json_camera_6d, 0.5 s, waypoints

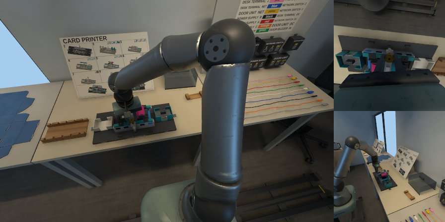R -167 42 674, 0 64 77, -93 29 -24, 25. Base. Head -11 50. Camera 671, 0 -64 -77
{"arm": {"position": [-0.167, 0.042, 0.674], "rotation": [0.379, 0.714, -0.589, -0.926, 0.293, -0.240], "gripper": 0.025}, "base": [0.000, 0.000, 0.000], "head": [-0.200, 0.880]}

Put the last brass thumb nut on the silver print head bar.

{"arm": {"position": [-0.167, 0.052, 0.685], "rotation": [0.379, 0.715, -0.588, -0.925, 0.293, -0.240], "gripper": 0.000}, "base": [0.000, 0.001, 0.000], "head": [-0.200, 0.880]}
